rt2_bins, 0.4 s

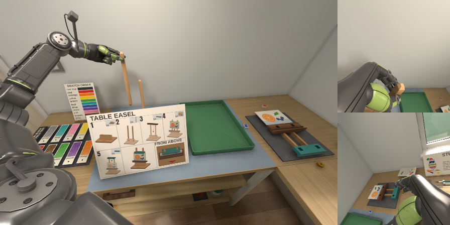R 390 -300 463, 67 51 -54, 57 -82 -5, 96, tips 15 -12 123, 21 106 124, 4 106 125, -13 107 122, -28 104 102. L 533 529 418, 47 -78 -42, -79 -58 18, 10, tips 14 -33 124, 23 -59 125, 5 -59 125, -11 -43 56, -22 -42 51. Base. Head 29 41. Camera 94 41 628, 66 36 -66, 48 -88 0

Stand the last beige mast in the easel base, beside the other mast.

0 129 128 128 128 128 128 0 128 128 128 128 128 128 128 128 128 128 128 128 128 128 128 131 161 77 128 127 129 255 128 128 128 128 128 128 128 128 128 128 128 128 128 128 128 128 128 128 128 128
